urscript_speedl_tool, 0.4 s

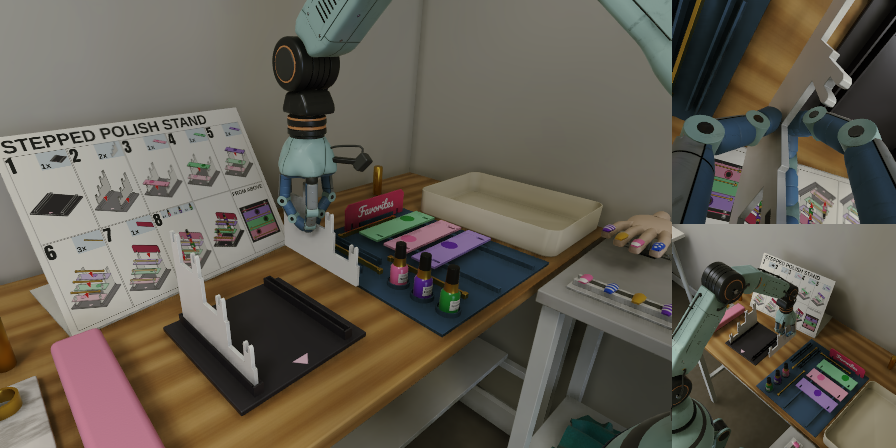R -44 282 644, 0 100 0, -73 0 -68, 0, tips 0 -10 145, 5 5 143, -5 5 143. Base. Camera 393, 0 40 92, 100 -1 0

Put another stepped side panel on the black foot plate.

speedl(in_tool([0.114, 0.184, -0.006, 0.00, 0.02, -0.07]), a=5)
rq_move(210)
set_thumb([0.000, 0.000, 0.000])
set_index([0.000, 0.000, 0.000])
set_middle([-0.003, 0.001, 0.001])
set_base([0.000, 0.000, 0.000])
